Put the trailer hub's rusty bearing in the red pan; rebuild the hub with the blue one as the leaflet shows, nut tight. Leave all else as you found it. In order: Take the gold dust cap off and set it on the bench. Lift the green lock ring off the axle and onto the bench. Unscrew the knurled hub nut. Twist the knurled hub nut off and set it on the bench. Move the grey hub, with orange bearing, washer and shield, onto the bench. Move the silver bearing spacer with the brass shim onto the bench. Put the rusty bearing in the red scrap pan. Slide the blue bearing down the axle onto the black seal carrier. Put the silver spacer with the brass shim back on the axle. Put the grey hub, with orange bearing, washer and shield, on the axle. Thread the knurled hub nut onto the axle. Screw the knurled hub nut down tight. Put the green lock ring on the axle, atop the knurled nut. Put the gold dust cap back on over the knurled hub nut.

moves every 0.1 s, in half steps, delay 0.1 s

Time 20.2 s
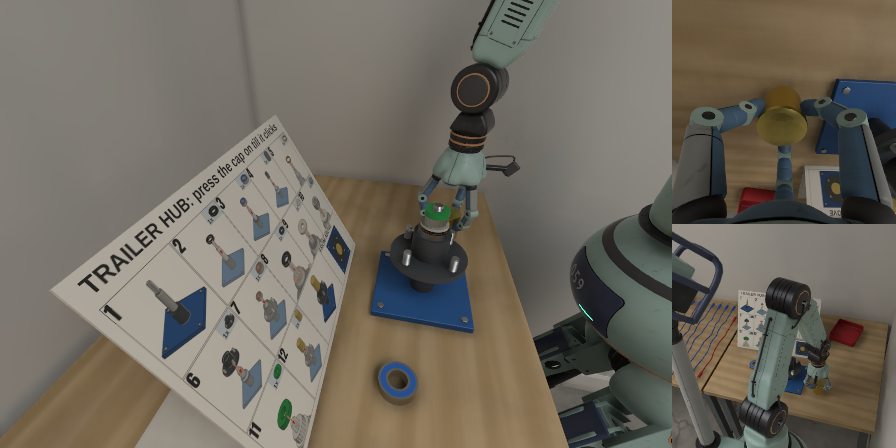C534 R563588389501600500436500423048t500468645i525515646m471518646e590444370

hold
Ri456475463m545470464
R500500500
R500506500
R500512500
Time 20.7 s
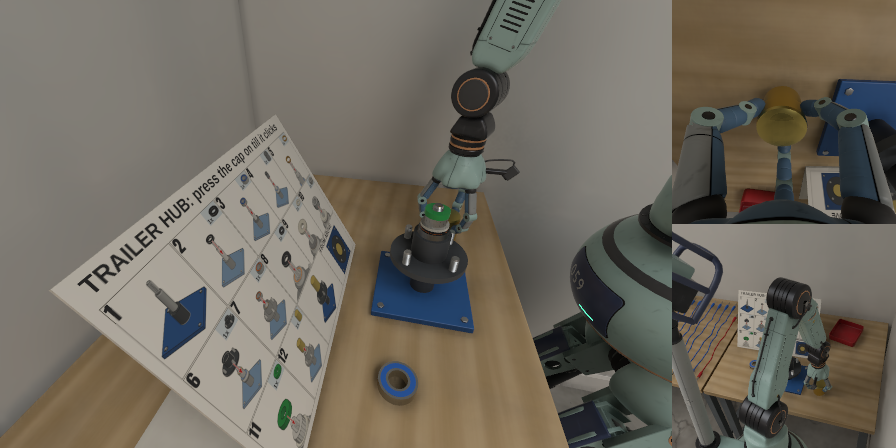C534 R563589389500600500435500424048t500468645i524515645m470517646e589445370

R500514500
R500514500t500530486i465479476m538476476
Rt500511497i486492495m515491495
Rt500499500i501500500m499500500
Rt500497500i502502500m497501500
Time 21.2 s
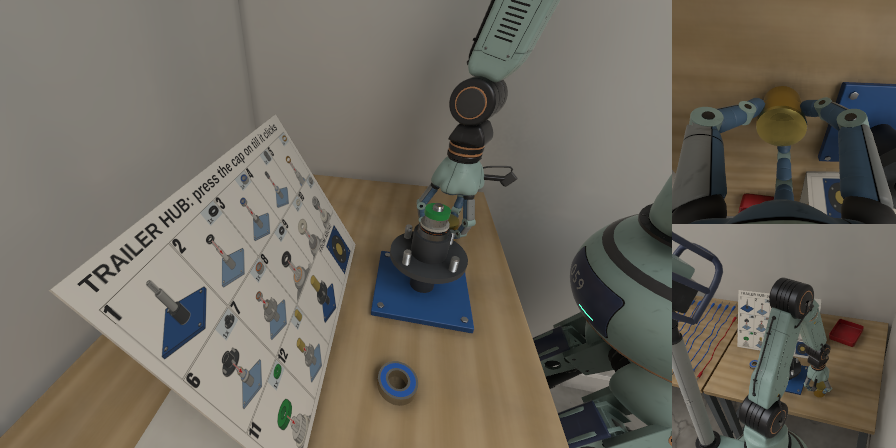C534 R563592389500600500435500424049t500467646i525515646m470518646e587447371

Rt500496500i503502500m496502500
Rt500491500i511506500m493504500
Ri512506500
Rt500496500i508504500m497502500
Rt500499501
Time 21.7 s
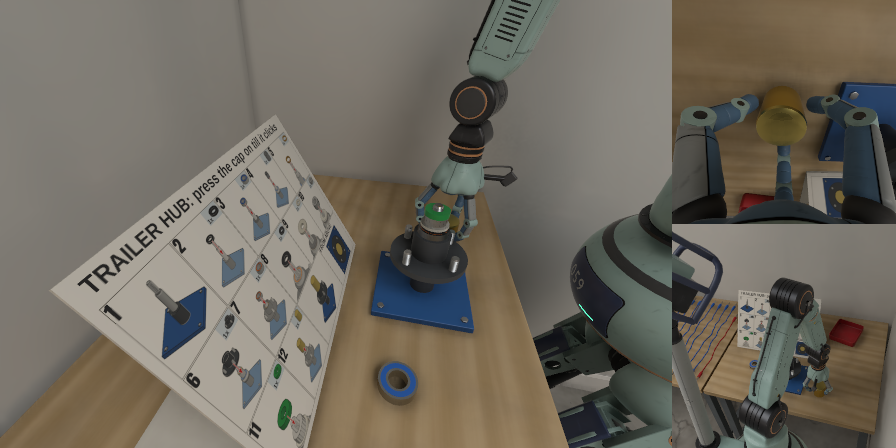C534 R563592389500600500435500424067t500458646i534520646m463521646e587447371

hold
hold
R500480500t500499500i502500500m499501500
R500456500t500499500i501500501m500500501
R502436493500508500500t500499500
R502424485500516500500t500501500
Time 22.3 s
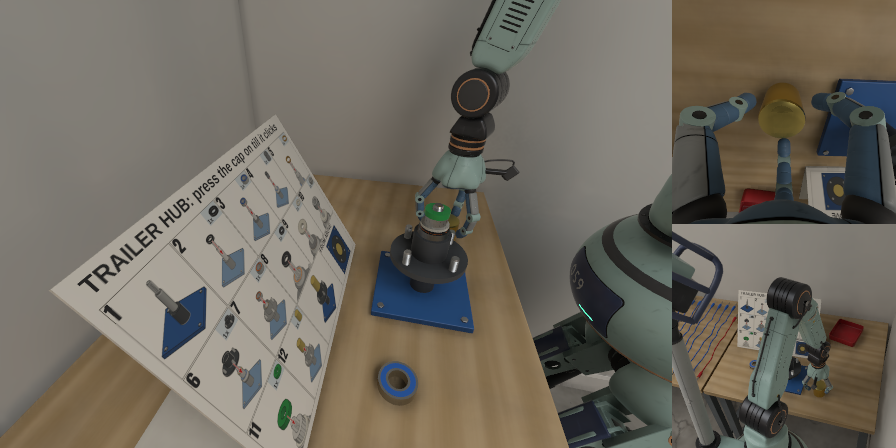C534 R562587389500600500435500424072t500456647i538522646m462522646e591444369

R502418466499524498500t500504499i495497499m505497499
R501418446499530498500t500505500i496498500m504498500
R492424433500532500500t500503500i496498499m505497499
R482430425498534501500t500503500i497499500
R472438423497534500500i496498499m504498499
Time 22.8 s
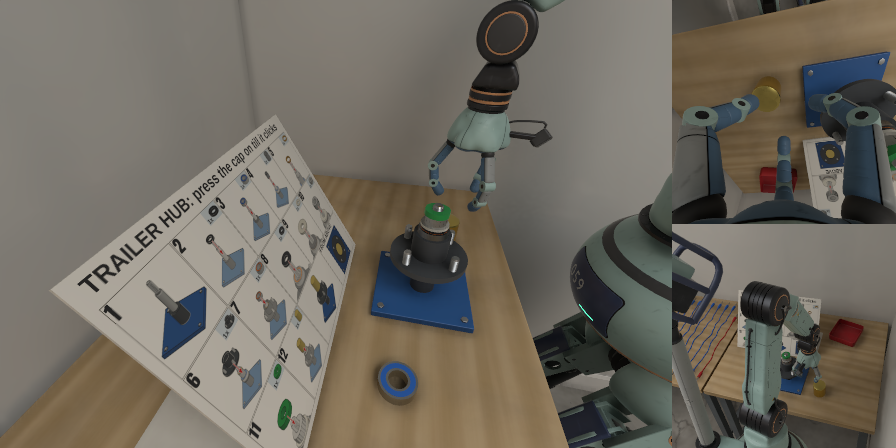C534 R562566378500600501419500441063t500460646i534520646m466520647e610433356

R461442422497534500500t500504500i497498500m502499500
R449452427497532500500i497498500m503498500
R442462434497530500500t500503501m502499501
R442482447497526500500t500502500i497498500m503498500
R449500463497520500500t500501500i501500500m500500501
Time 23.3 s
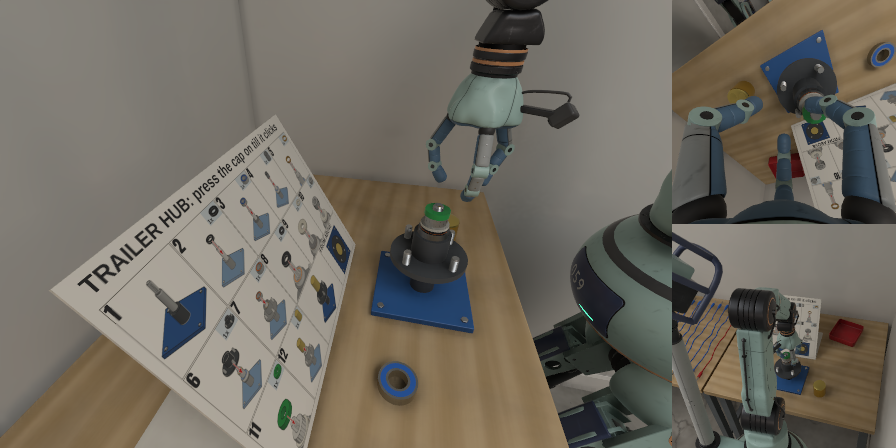C534 R551551358500600501405500468054t500464646i530518646m470517646e617431351

R466522479497514500500t500501500i500500501
R482538492498510501500
R495540497
R499534498m501500500
R500520500
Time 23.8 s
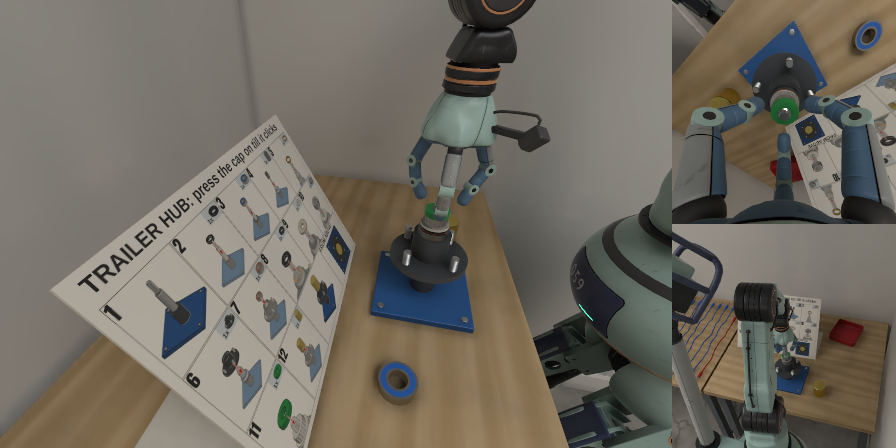C534 R544558353500600500402500480053t500466647i530517647m470517647e605434351

hold
hold
Rt500505500i495497500m505497500
hold
Rt500505500i495497500m505497500
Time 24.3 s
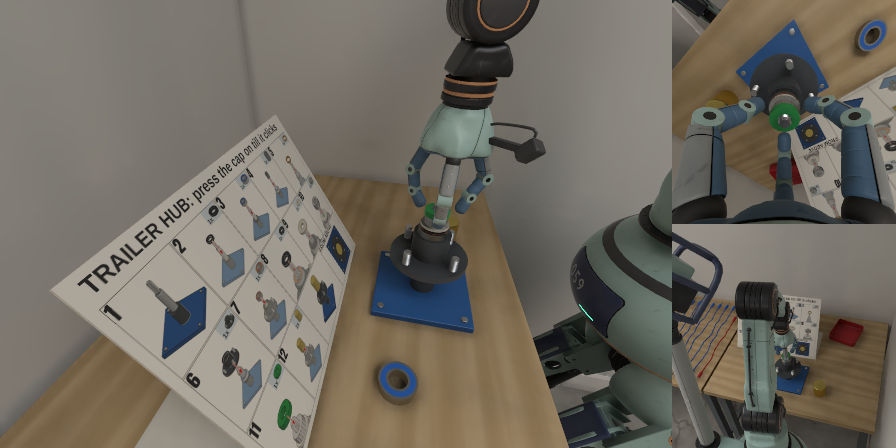C534 R544560353500600500402500480047t500469647i528516647m473516647e605434351

Rt500505500i495497500m505497500
Rt500505500i495497500m505497500
Rt500505500i495497500m505496500
Rt500505500i497498500m501499499
Rt500505500i499500499
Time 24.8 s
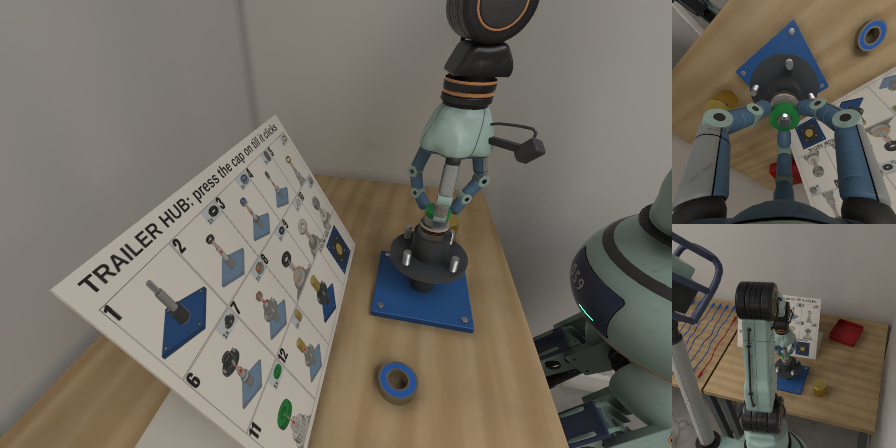C534 R544559353500600500402500480035t500476647i522513647m477513648e605434351

Rt500502499i495497498m506497498
Rt500504498i491495496m511493496
Rt500507497i487492495m514491495
Rt500507497i488493495m513492495
Rm513493495
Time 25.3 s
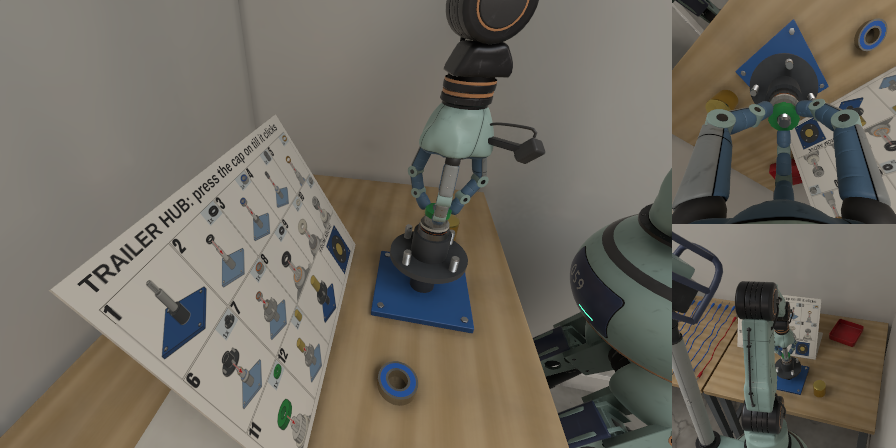C534 R544560353500600500402500480032t500477647i521512647m478512647e605434351

Rm513494495
hold
hold
R502496499
R502492499
R500488500
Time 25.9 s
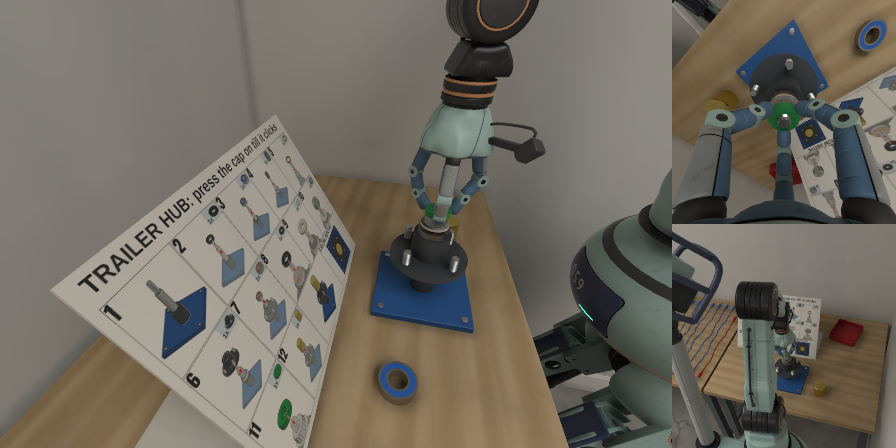C534 R544559353500600500402500480032t500478646i521512647m478513647e605434351

R500484500
R501472502500502500500
R501462504
R502468520500506500500
R505482539500510500500
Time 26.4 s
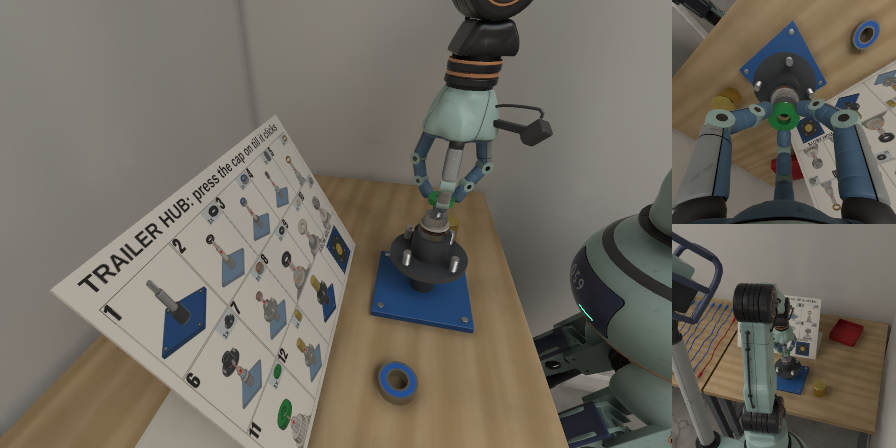C534 R544553353500600500402500481032t500477646i521511647m478512647e610433351

R506500561499514498500
R506514580500518500500
R507528593502522499500
R509538596502522499500
R508542597501522502500
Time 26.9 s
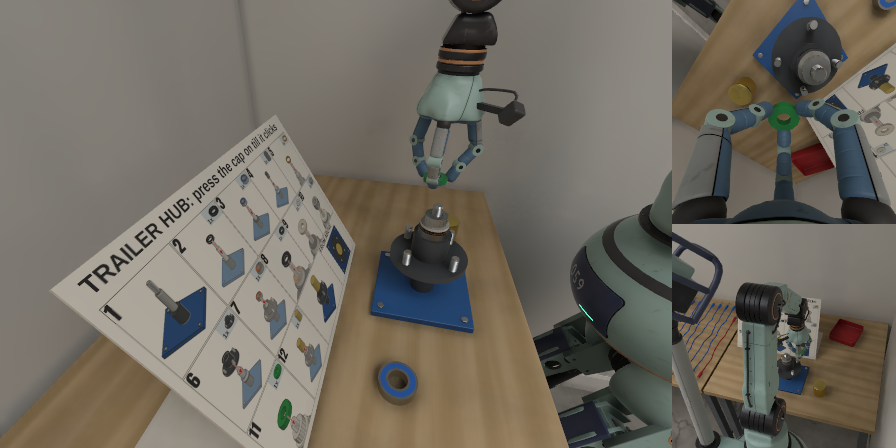C534 R545554371500600499400500495032t500477646i521511647m479512647e608433354

R509546596501522502500t500508497i489495496m512493495
R508550591503522500500
R507556590503524500500
R507560587503522500500
R507566584502522499500
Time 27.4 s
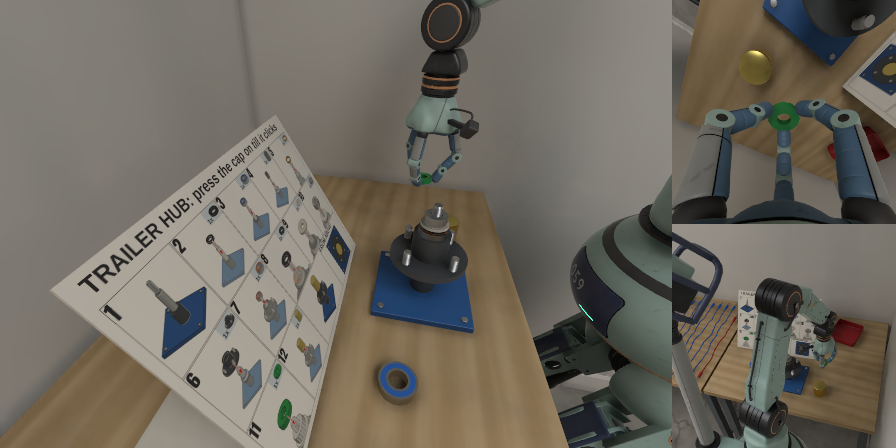C534 R547567396500600499401500516032t500477646i521512647m478512647e597439366

R506572577503522500500
R506578567503522500500
R504580550501520502500
R503576534501518502500
R502560517503514500500
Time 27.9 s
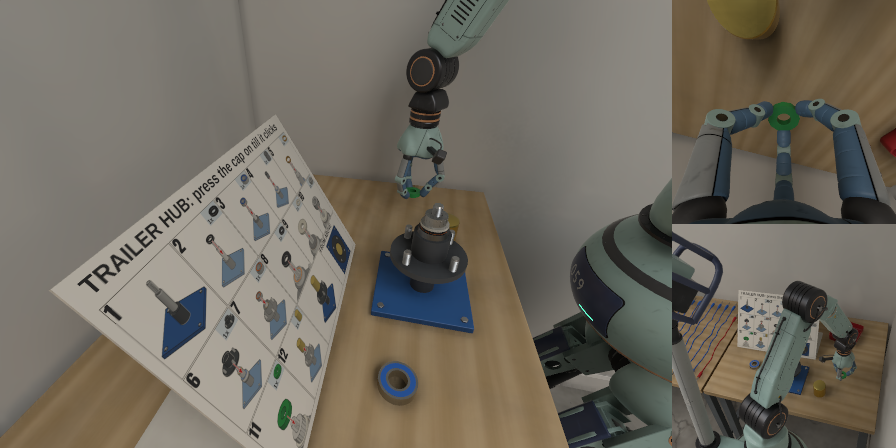C534 R549589416500600499407500537032t500477646i521512647m478512647e584455384

R501546507503510500500
R498532501
R500524500t500506498i491496497m509495497
Rt500502499i497499499m503498499
Rt500499500i501500500m499501500
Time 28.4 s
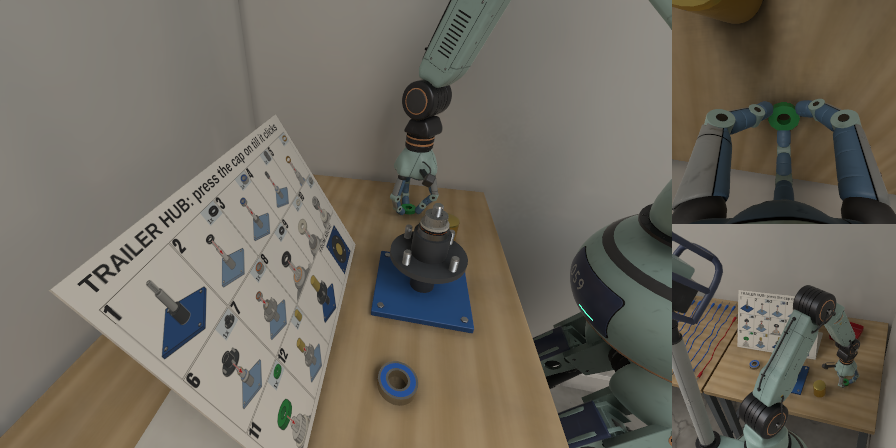C534 R549599418500600501410500543032t500477646i521512647m478512647e580460388

Rt500497500i503502500m497502500
R500502500t500495500i504502500m496502500
Rt500490500i509505499m492505499
R500500500m493504499
Rt500495500i507504500
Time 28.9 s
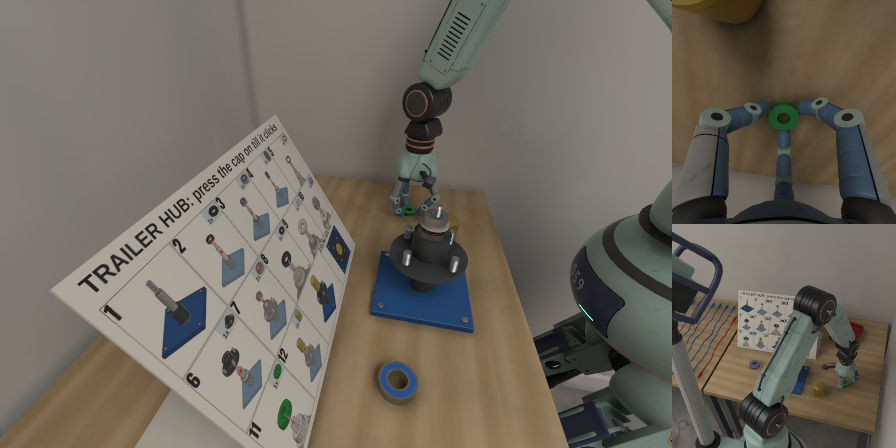C534 R549599418500600501410500543047t500469647i527515647m472516647e580460388

Ri502501500m499501500
Ri499500500m501500500
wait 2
R500480500498502501500
R499456496498504501500
R498436480500512500500
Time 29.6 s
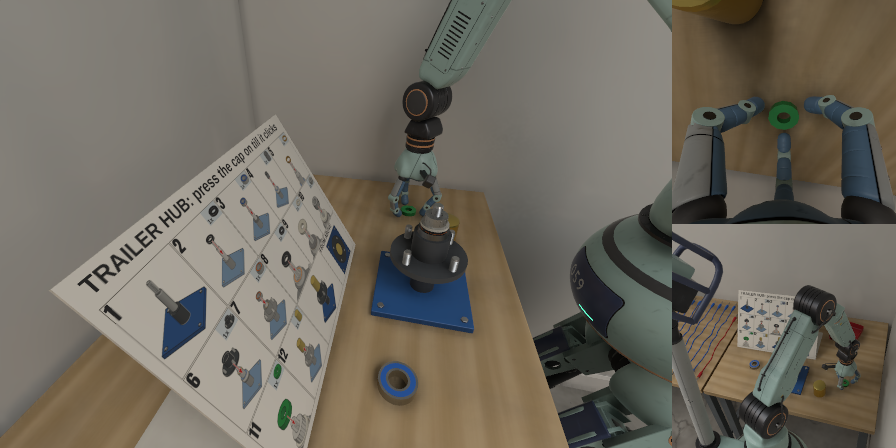C534 R549598418500600500410499543053t500466647i530517647m470517647e580459387

R497426463499518498500t500501500i499499500m501499500
R495422446499520498500
R494424433500522500500
R495428425500524500500
R492432419499524498500
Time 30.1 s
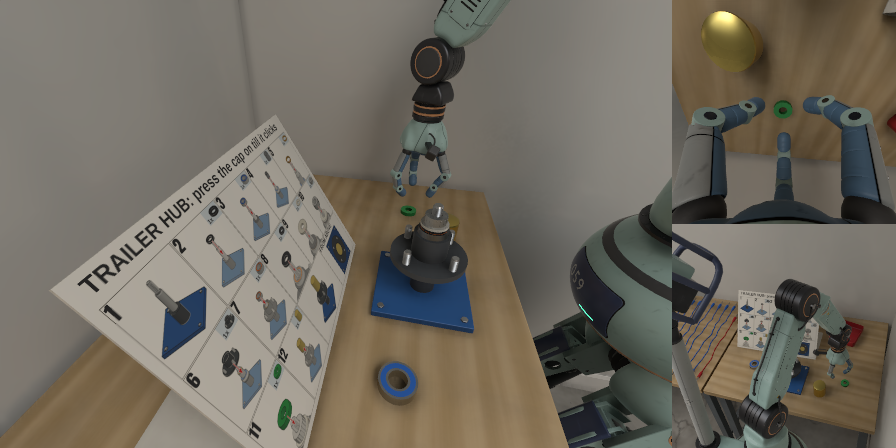C534 R548576404499600501419499559050t500467647i529516647m471517647e593443370

R491436417499522498500
R491438414497524500500
R491442414497524500500
R491446412497522500500t500501500i499499500m501499500
R490448410497522500500i499500500m501500500
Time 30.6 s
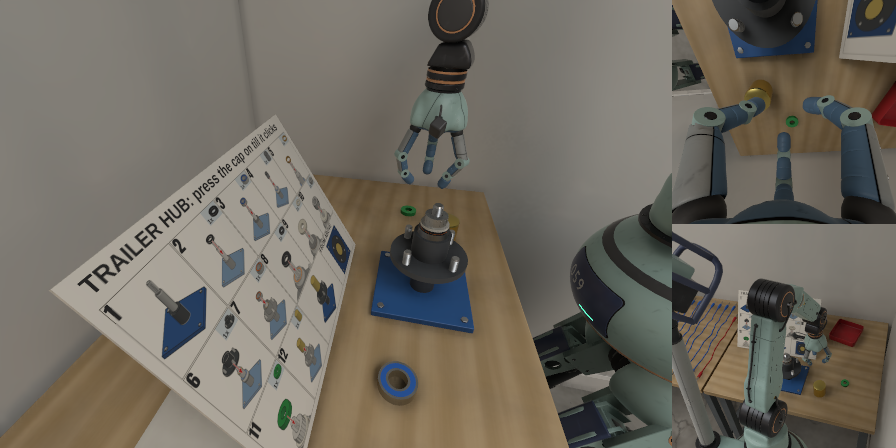C534 R547561384500600501433499574050t500467647i529516646m471516647e603436359

R490452407497524500500
R492464409497522500500
R491478417497520500500
R492498433499516498500
R493518453499512498500
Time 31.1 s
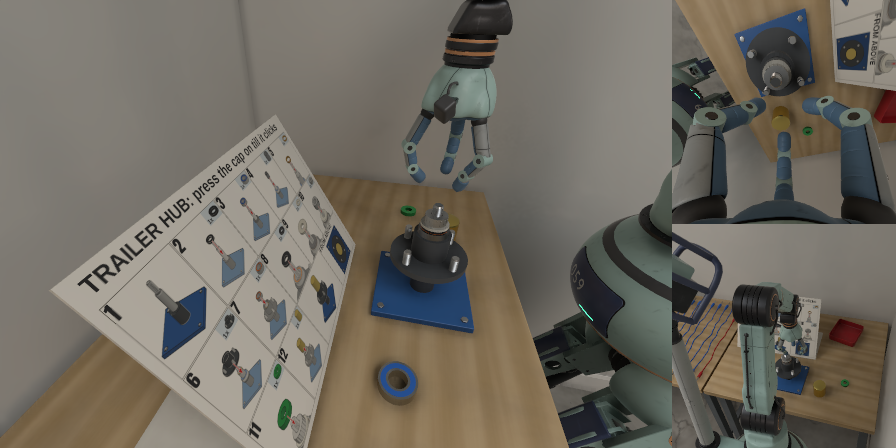C534 R544549358500600501451499587049t500468647i528516646m472516647e612432351

R496542474498508501500
R498556491498504501500
R499552498
R498536501
R500518500
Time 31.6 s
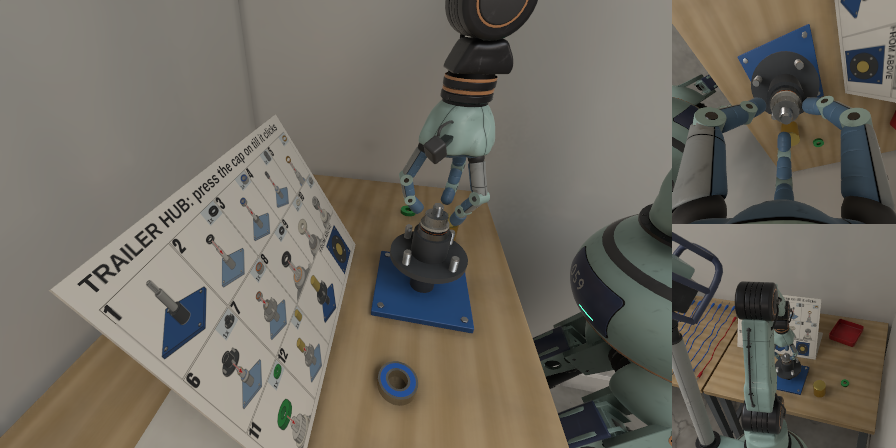C534 R544560353500600500455500589049t500468647i528516646m472516647e604435351

hold
hold
Rt500505500i496497500m504497500
hold
Rt500505500i496497500m504497500
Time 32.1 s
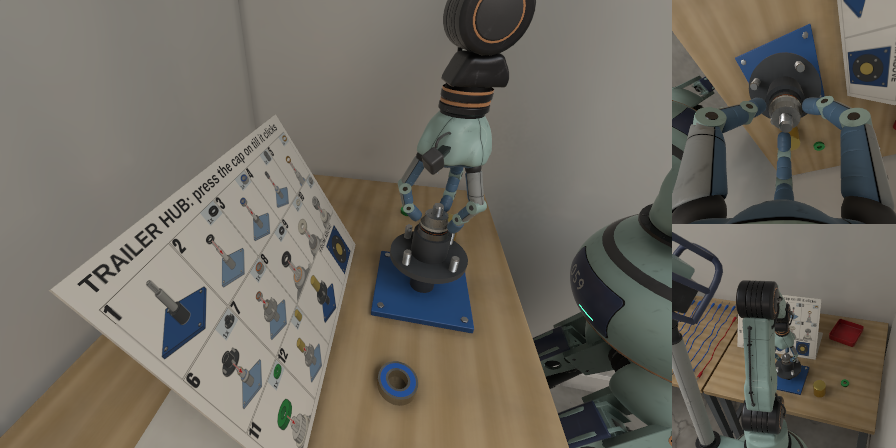C534 R544562353500600500455500589047t500469647i527516646m473516647e603435351

Rt500505500i496498500m504498500
Rt500505500i496498500m504498500
Rt500505500i496498500m504498500
Rt500505500i496498500m504497500
Rt500501500i500501500m504497500
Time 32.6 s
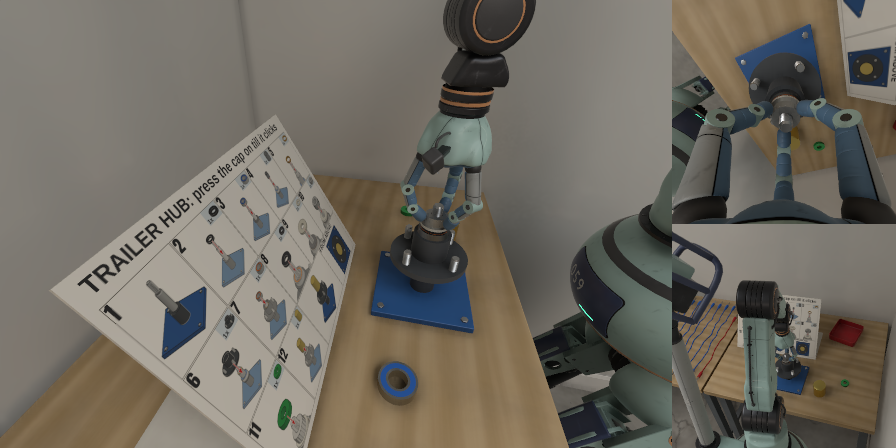C534 R544562353500600500455500589031t500478647i521512647m480512647e603435351

Rm504497500
Rt500507497i491494496m508496496
Rt500519491i476486487m521488487
R500502500t500524488i470483482m527485482
Ri472484483
hold
